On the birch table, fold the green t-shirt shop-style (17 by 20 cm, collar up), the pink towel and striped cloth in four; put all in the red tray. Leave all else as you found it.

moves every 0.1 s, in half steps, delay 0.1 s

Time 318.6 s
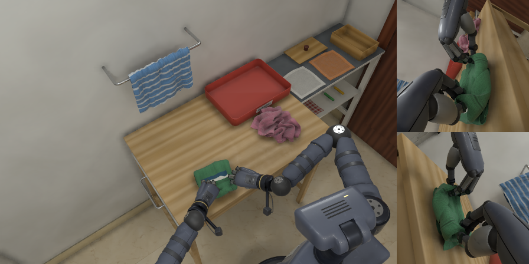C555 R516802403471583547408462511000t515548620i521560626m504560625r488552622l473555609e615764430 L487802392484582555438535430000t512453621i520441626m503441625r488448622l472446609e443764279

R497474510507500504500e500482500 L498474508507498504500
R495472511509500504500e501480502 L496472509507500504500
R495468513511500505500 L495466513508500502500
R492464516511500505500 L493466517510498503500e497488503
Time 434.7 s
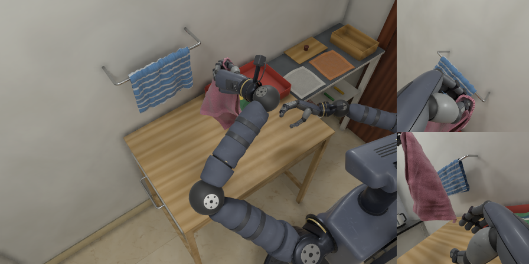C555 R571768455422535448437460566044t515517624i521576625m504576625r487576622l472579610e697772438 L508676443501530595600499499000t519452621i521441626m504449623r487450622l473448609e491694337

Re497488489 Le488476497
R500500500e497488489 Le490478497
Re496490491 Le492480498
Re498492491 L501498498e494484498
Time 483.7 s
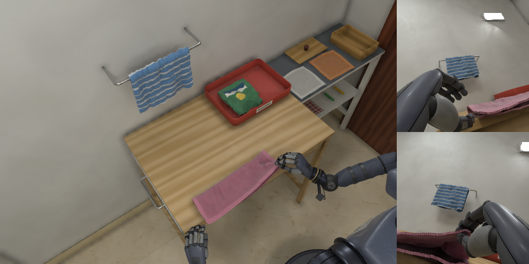C555 R561802423408530526478408532000t515546621i521557625m503554624r487551622l472553610e683782415 L482807351514530594522592468035t515478624i521428625m504428626r487428622l472426609e547802265

R492510514t506532480i498476488
R496512509m502489495r500499500
R499512502
R502512499t506532480
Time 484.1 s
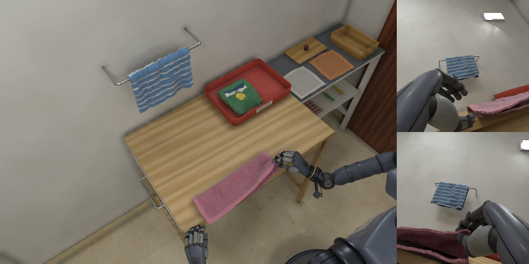C555 R560804425408530526478408532000t515546621i522557625m504554624r487550622l472552610e682783415 L482807351514530594522592468035t515478624i521428625m504428626r487428622l472426609e547802265

R503512497
R503510497
R502510494
R501508496
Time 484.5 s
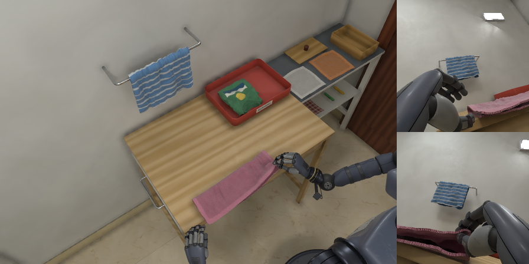C555 R560807424408530526478408532000t515547621i522557625m504554624r487550622l472552610e682784414 L482807351514530594522592468035t515478624i521428625m504428626r487428622l472426609e547802265

hold
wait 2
R502498501t505529483i498478490m501490495r500501500l500501500
R502494501t503514494i498487495m500496498r500505500l500504500
R502494501t501491502i499502499m500507500r500511500l499511500
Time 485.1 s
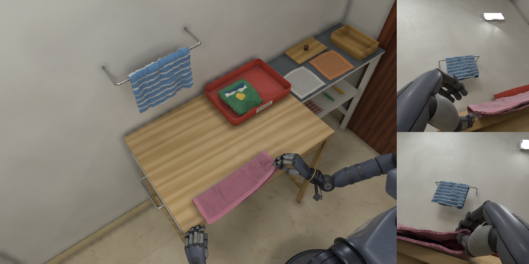C555 R561807424408530526478408532000t515547621i521558626m504554625r487551622l472553610e682784414 L482807351514530594522592468035t515478624i521428625m504428626r487428622l472426609e547802265

R502494501t500488503i500502500m500505501r500508500l500509500
R505496503t500478503i500509499m500512500r501508499l500511500
R509496506t500486502i500505500m500505500r500504500l501504500
R514498510t500490500i500507500m500507500r500508500l500507500
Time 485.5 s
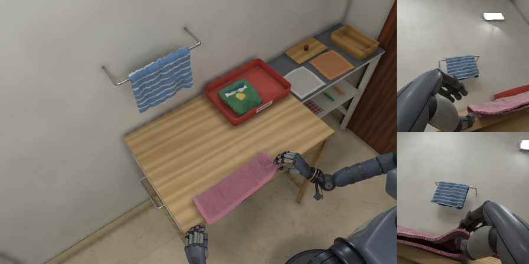C555 R561806424408530526478408532017t515531624i521563625m504563625r488560621l472564610e683783414 L482807351514530594522592468035t515478624i521428625m504428626r487428622l472426609e547802265

R519500513t500497500
R525500517t500498500i500503500r500506500l500505500
R528500518t500498500i500503500m500502500r500504500l500503500
R532498519i500502500
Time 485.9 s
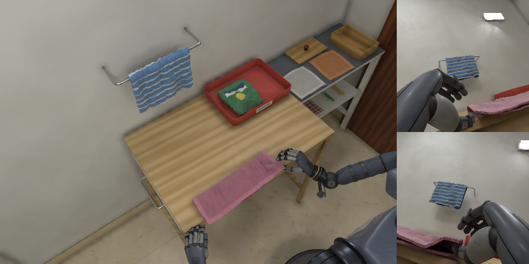C555 R566806427408530526478408532027t515525624i521568625m504568625r488568622l472570610e687781415 L482807351514530594522592468035t515478624i521428625m504428626r487428622l472426609e547802265

R535498517t500498500i500502500m500502500r500502500l500502500
R539494518e529476510
R537492518
R522492512
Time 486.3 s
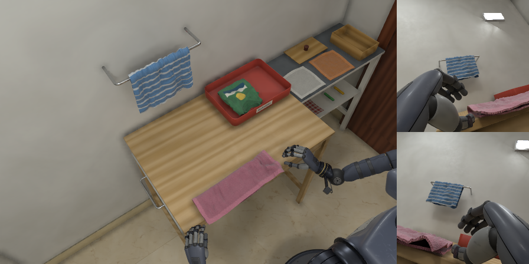C555 R573805431408530526478408532031t515524624i521570625m504570625r488570622l472572610e693776417 L482807351514530594522592468035t515478624i521428625m504428626r487428622l472426609e547802265

hold
hold
hold
R504496501494500498500 L499498498497502489500
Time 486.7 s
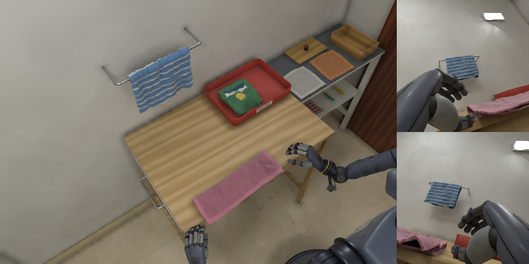C555 R575804432408530526478408532031t515524624i521570625m504570625r488571622l472572610e694776417 L482807351514530594522592468035t515478624i521428625m504428626r487428622l472426609e547802265

R507492504491500496500 L499496498495506478500m500499500e500500500
R507488504489500495500 L499496496494508474500
R505488503486500496500i500501500m500501500r500501500l500501500 L499496496495508472500t500501500i500499500r500499500l500499500
R507488506486500496500 L499498496493506471500
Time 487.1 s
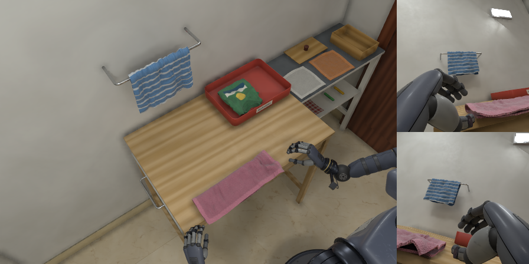C555 R577802432409535523476411540032t515524624i521570625m504570625r488571622l472573610e697773417 L482806350524530592536585463035t515478624i521428625m504428626r487428622l472425609e546801263

R507488504487498495500 L499496496493506471500
R509488506487498495500 L501496496493504471500
R509486506487500495500t500499500 L501496496493504471500t500501500m500499500
R509486506485500494500 L501498496495504472500
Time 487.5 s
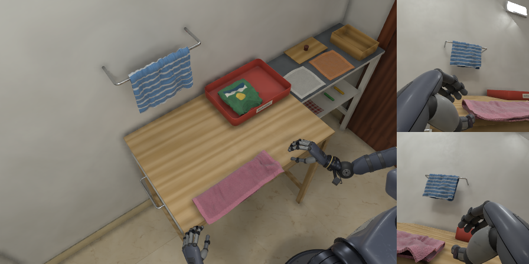C555 R578800433410540518472417548033t515523624i521571625m504571625r487571622l472573610e700770418 L483805349534529590552574457037t515479624i521427625m504427626r487427622l472425609e545798259

R511484507483498493500 L500498494493504471500i500499500r500499500l500499500
R511484507483498493500 L502498494493502471500e500490484
R511482507484498492500l500501500 L503496497493500473500t500501500m500499500
R512482509482498491500 L503496497493500473500
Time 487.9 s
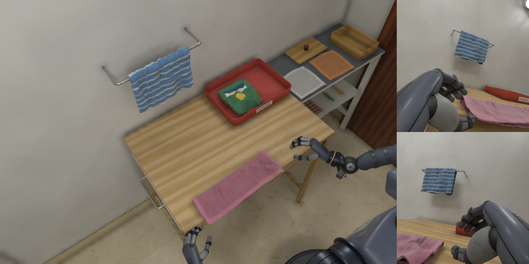C555 R580797435413547512468425558033t515523624i521571625m504571625r487571622l472573610e704765418 L483805348541526588565559452038t515480624i521426625m504426626r487426622l472424609e544796255

R512480509482496491500 L503498497493500471500i500499500r500499500l500499500e501490482
R512480509482496491500 L503500495493500471500
R512480511482496489500t500499500i500501500m500501500r500501500 L503500495493498471500t501501500m500499500r500499500l500499500
R513480512484496490500 L507500498493498473500
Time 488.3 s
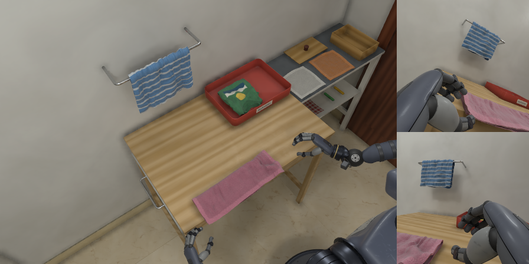C555 R583793436416554503461436566034t515523624i521571625m504571625r487572622l472574610e708759419 L484804347546521586576541450040t515480624i521425625m504426626r487425622l472423609e544793251

R513480514484494490500 L508502500493496473500t500502500i500499500r500499500l501499500
R513480514486494490500 L508502500493496473500
R512480516486494490500 L510502501493494471500i500499500m500499500r500499500l500498500
R512482516488492491500 L512502503493494471500t500501500i500499500l500499500e508486479
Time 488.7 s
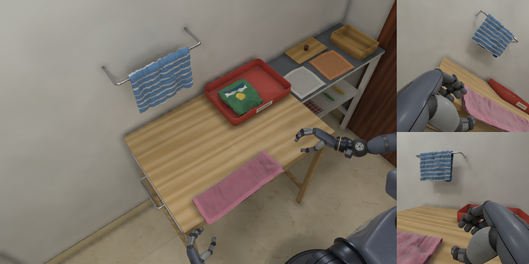C555 R586789439420560493454447571035t515522624i521572625m504572625r487572622l472574610e712751420 L486805347547517587584522450042t515482624i521425625m504425626r487424622l473422609e544789246

R510480515490492491500 L514504504493492473500t500501500i500499500r500499500l500499500e512490485
R512482518492492490500 L513504505493492473500e509486482
R510480517492488492500 L513502505493490473500e502478476
R510480517494486492500 L513504505493490473500e494474474
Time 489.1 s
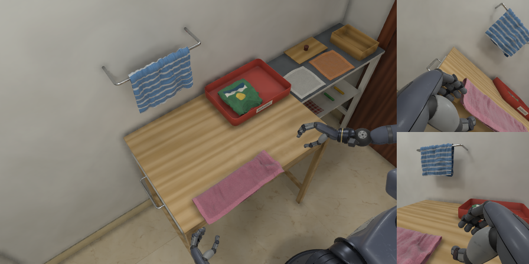C555 R588785442425564483446455571035t515522624i521572625m504572625r487572622l472574610e713744421 L488805348544512589589502455044t515483624i521424625m504424626r487423622l473421609e546786242

R512482518494484490500 L513504505492490475500e490470475
R512482518494482490500 L511504507492488475500
R510482517496482491500 L509504506492486475500
R508482517498480491500 L509504506494484476500
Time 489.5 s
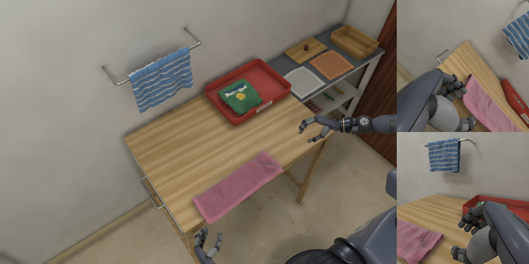C555 R591781445433568470433462564035t515522624i521572625m504572625r487572622l472574610e713738422 L491806350537510592592480465044t515483624i521424625m504424626r487423622l473421609e543779236

R508484517498478493500 L509502506494484476500
R509486515498478493500 L509504506494484476500
R509486515500476492500 L509504506493482478500
R506486516500476492500 L509502506495480478500
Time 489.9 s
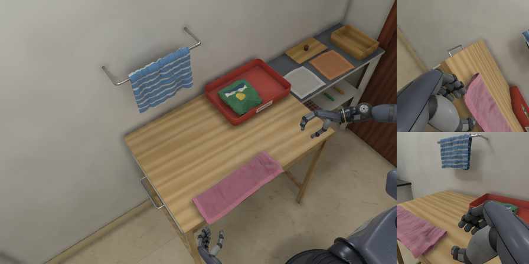C555 R594778448443571459421467551035t515522624i521572625m504572625r487572622l472574610e711736424 L492807351526509596590463479044t515483624i521424625m504424626r487423622l473421609e537771233

R505488514500476494500 L509502506495480478500
R505488512502478494500 L509504506495480480500e461462500
R505488514503478495500 L509504506497478481500e460466504
R503490513503478497500 L509504504496476482500e467476508
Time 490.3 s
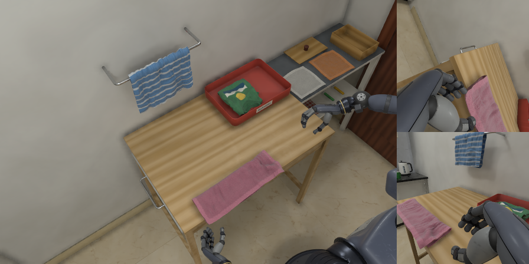C555 R595776450452574452413469539035t515522624i521572625m504572625r487572622l472574610e706735427 L493807352514508599586450492044t515483624i521424625m504424626r487423622l473421609e530763233

R503492511501478496500 L507502504496476482500
R504492509501480496500 L507502506498476483500
R504492509503482497500 L509502506498474485500e475498516
R502494509505482497500 L509502504497474487500e474500520
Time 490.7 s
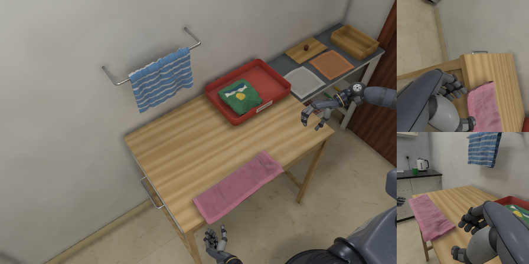C555 R596774453463576446407471523035t515522624i521572625m504572625r487572622l472574610e700735429 L495808353494510599579439511044t515483624i521424625m504424626r487423622l473421609e525761235

R502494509503482497500 L507502504499474487500e485512519
R502496507503484497500 L505504503501472488500
R503494505502484499500 L507502504501470490500
R503494505502486499500 L507502504501470490500
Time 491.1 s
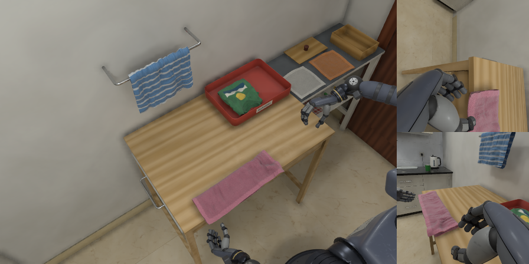C555 R597773454471577444405473511035t515522624i521572625m504572625r487572622l472574610e695734432 L495809354475512596569433526044t515483624i521424625m504424626r487423622l473421609e524767239

R502496507502486499500 L507502506500470492500
R502496507503486497500 L507502506502470494500
R500496506502488499500 L507502506503472495500
R501498502502492499500 L505502503503482497500
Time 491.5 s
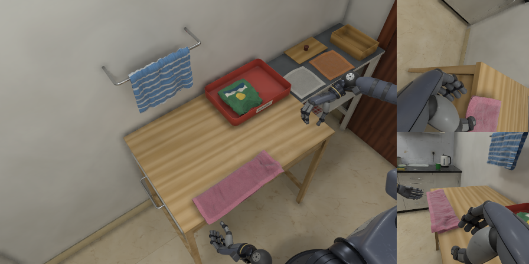C555 R598772455477579443404474503035t515522624i521572625m504572625r487572622l472574610e690734433 L496809355457512590560430538044t515483624i521424625m504424626r487423622l473421609e531780245

R500500500
hold
L498500499500500500500
L500500500t500501500i500499500m500499500r500499500l500499500
L501504502
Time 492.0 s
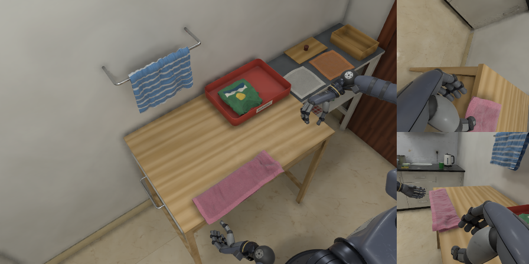C555 R598772455478579443403474501035t515522624i521572625m504572625r487572622l472574610e690734434 L496809355455512588558429540044t515483624i521424625m504424626r487423622l473421609e532782246

L502508507t500502500i500498500m500498500r500498500l500498500
L501512511
L500514515t500502500i500498500m500498500r500498500l500498500
L500516516
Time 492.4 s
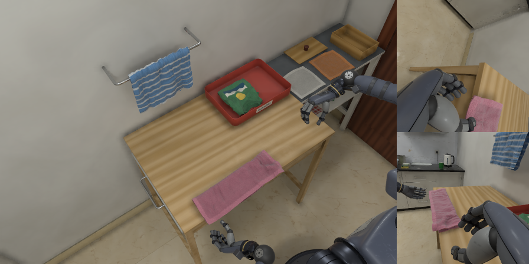C555 R598772455478579443403474501035t515522624i521572625m504572625r487572622l472574610e690734434 L496811357455512588559429540047t515484624i521422625m504422626r487421622l473419609e533785248

L497514518
L497510520
L494506523
L490504524
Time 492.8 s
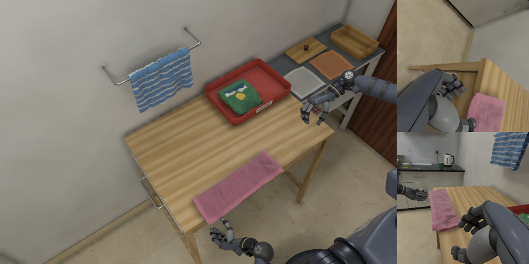C555 R598772455478579443403474501035t515522624i521572625m504572625r487572622l472574610e690734434 L496814361455512588559429539049t515485624i521421625m504421626r487421622l472418610e533789252

L488502524
L489502520
L489502518
L490500514
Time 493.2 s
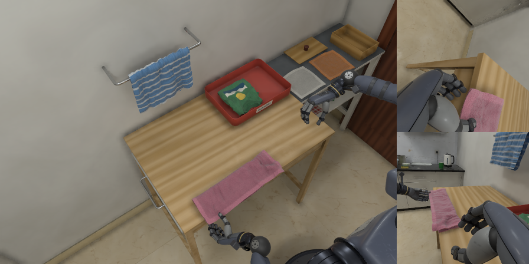C555 R598772455478579443403474501035t515522624i521572625m504572625r487572622l472574610e690734434 L493815365455512588559429540049t515485624i521421625m504421626r487421622l472418610e532791257

L491498510t500497500i500503500m500503499r500503500l500503500
L494500507t501492499i500504500
L497498503t500496500i500503500m500504500r500503500l500502500
Lt500493500i500504500m500502500r500504500l500504500
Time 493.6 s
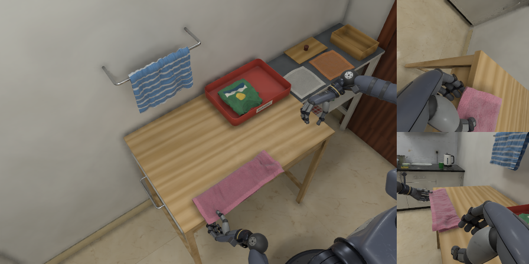C555 R598772455478579443403474501035t515522624i521572625m504572625r487572622l472574610e690734434 L492815368455512588559429540042t515481624i521424625m504423625r487423622l472421609e532792258

L500496500t501482496i499510498m500506499r500506500l500506500
L500496500t500499500i500503500m500502500l500504500
L500494500t501490498i500506499m500505499r500506500l500506500
L500494500t499504502i500500501m500502501r500503500l500502500
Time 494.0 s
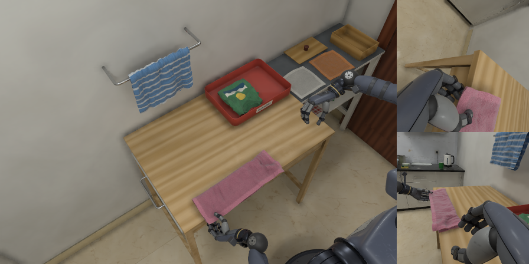C555 R598772455478579443403474501035t515522624i521572625m504572625r487572622l472574610e690734434 L492814368455512588559429540028t515472623i521430625m504428625r487430622l472427610e531791258

L500496500t500500501i500503500m500504500r500505500l500504500
L500494500t499501502i500503501m500504501r500504500l500505500
L499492502t500498500i500504500m500505500r500505500
L497492503t500496500i500504500m500505500r500504500l500505500
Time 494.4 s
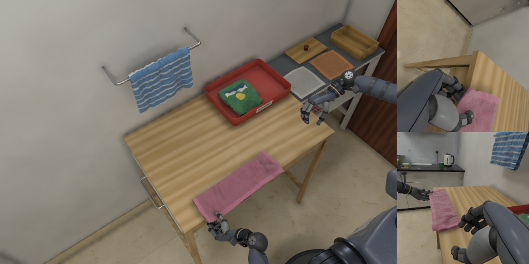C555 R598772455478579443403474501035t515522624i521572625m504572625r487572622l472574610e690734434 L492813368455512588559429540024t515472625i521433625m504432625r487434622l472432610e531791258

L497492503t500495500i500505500m500505500r500506500l500506500
L497492503i500505500m500505500r500506500l500506500
L497492505t500496500i500505500m500505500r500506500l500506500
Lt500495500i500505500m500505500r500506500l500506500
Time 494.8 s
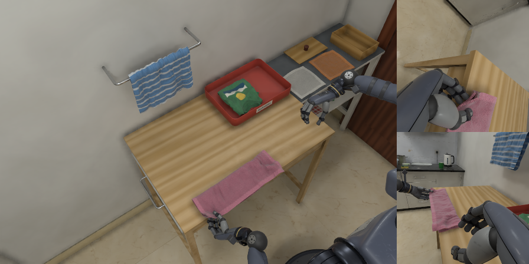C555 R598772455478579443403474501035t515522624i521572625m504572625r487572622l472574610e690734434 L491811369455512588559429540013t515467625i521439625m504439625r487441622l472439610e530791259

L499496502t500495500i500505500m500505500r500506500l501506500
L499498502t500495500i500505500m500505500r500506500l501506500
Lt500495500i500506500m500506500r500506500l500506500
Lt500494499i500507499m500506499r500506500l500506499
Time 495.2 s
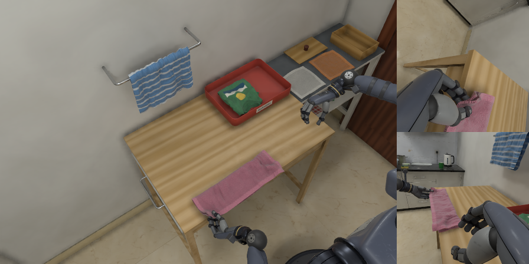C555 R598772455478579443403474501035t515522624i521572625m504572625r487572622l472574610e690734434 L491810369455512588559429540004t515463625i521443626m504444626r487448622l473446610e530791260

Lt500492499i500508499m500507499
Lt500496499i500508498m500507499
Li500504499m500507499l500501500
Lt501476491i498513495m501507496
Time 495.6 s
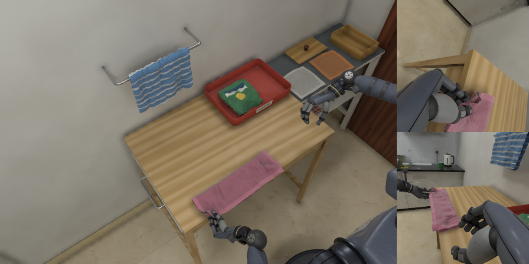C555 R598772455478579443403474501035t515522624i521572625m504572625r487572622l472574610e690734434 L491810369455512588559429540002t516465626i522447627m503448627r487453622l472451609e530791260

Lt504459481i497521490m501510493
Lt506450471i497527486m502513491
hold
Lm503512493
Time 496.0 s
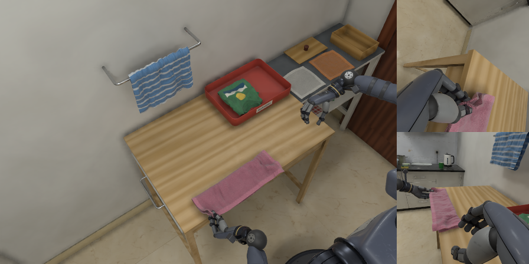C555 R598772455478579443403474501035t515522624i521572625m504572625r487572622l472574610e690734434 L491810369455512588559429540000t516461625i522446627m502451625r487453622l472451609e530791260

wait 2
L500494500499500502500
L500486500497500503500
L502478501495500505500
L501476502494500507500
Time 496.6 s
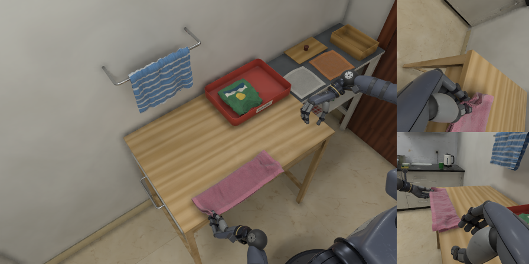C555 R598772455478579443403474501035t515522624i521572625m504572625r487572622l472574610e690734434 L491808369454513588560431541000t516461625i522446627m502451625r487453622l472451609e529791261

L503474505494502507500
L505470505494502509500
L509468506494500509500
L510466509493500511500
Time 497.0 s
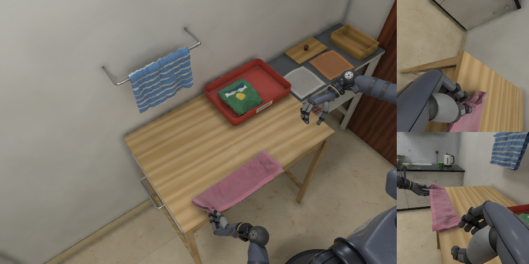C555 R598772455478579443403474501035t515522624i521572625m504572625r487572622l472574610e690734434 L491803370454514588564436543000t516461625i522446627m502451625r487453622l472451609e527791263

L513464512493500511500e488504524
L515464512493500511500
L519464515493500511500
L522464518493500511500
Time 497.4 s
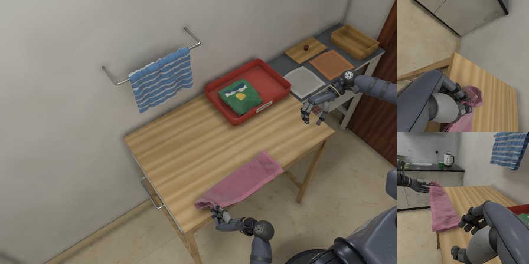C555 R598772455478579443403474501035t515522624i521572625m504572625r487572622l472574610e690734434 L494795372453515587568443547000t517461625i522446627m502451625r487453622l472451609e526793269

L525464521491502512500
L527466522491502512500
L531468525488500515500
L533470525484500523500
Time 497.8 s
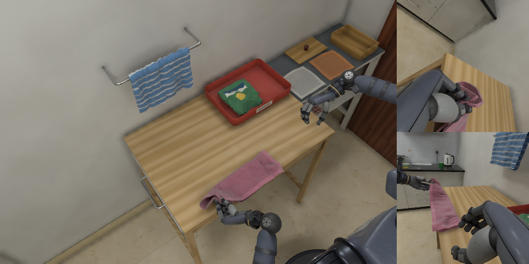C555 R598772455478579443403474501035t515522624i521572625m504572625r487572622l472574610e690734434 L500788377452517586573453550000t517460625i522446627m502451625r487453622l472451609e526797279

L534472528480500528500e521524555
L536476528480500530500m503511494e536530553
L540478529480500528500e543530550
L540480529480500528500e542524546
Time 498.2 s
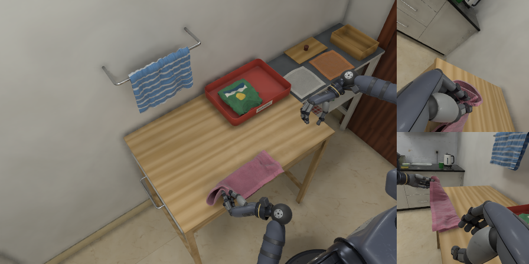C555 R598773455478579443403474501035t515522624i521572625m504572625r487572622l472574610e690734434 L509782383448519583581479555000t518460625i522445627m506450625r487453622l472451609e532802290

L538482529481502526500i496530485e541520540
L536486528483502525500e533516533
L537488526483504525500
L535490526484504523500
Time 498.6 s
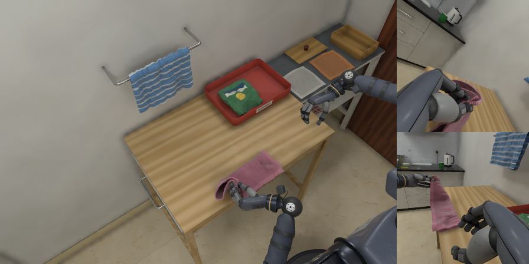C555 R598773455478579443403474501035t515522624i521572625m504572625r487572622l472574610e690734434 L516779388445520581583499556000t519460625i522445627m507450625r487453622l472451609e539805298

L531492525484504521500
L529496522487506519500e523508514
L528496520488506515500i496530485e529510510
L526498517488504513500
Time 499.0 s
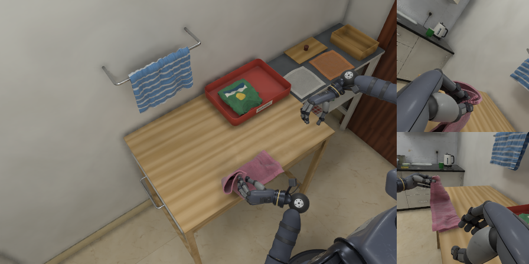C555 R598773455478579443403474501035t515522624i521572625m504572625r487572622l472574610e690734434 L523777394445521581584519552000t520460625i522445627m507450625r487453622l472451609e543807302

L517498513493502511500
hold
hold
L500498500500502500500
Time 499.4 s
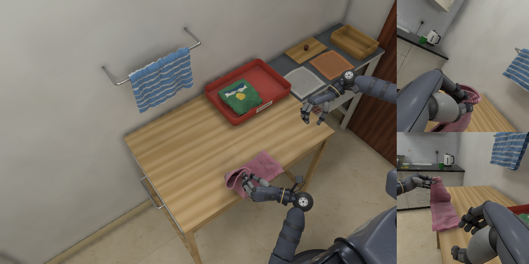C555 R598772455478579443403474501035t515522624i521572625m504572625r487572622l472574610e690734434 L525777396445521581583525550000t519460625i522445627m507450625r487453622l472451609e543807303

hold
hold
hold
hold
L507500504495506505500
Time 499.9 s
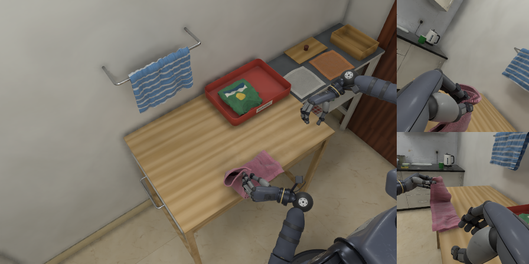C555 R598773455478579443403474501035t515522624i521572625m504572625r487572622l472574610e690734434 L525777396445521581583525550000t519460625i522445627m507450625r487453622l472451609e543807303

L516500510488512507500
L521500516485516509500
L522500518485518510500
L524500519482520512500
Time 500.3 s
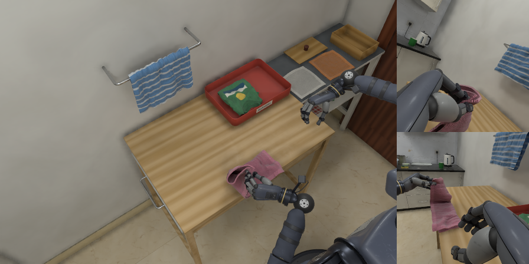C555 R598772455478579443403474501035t515522624i521572625m504572625r487572622l472574610e690734434 L530777399453526584586534538000t520460625i522445627m507451625r487453622l472451609e541806302

L526500519479520511500
L527502522477520510500
L529504524477522510500
L529504524475522510500
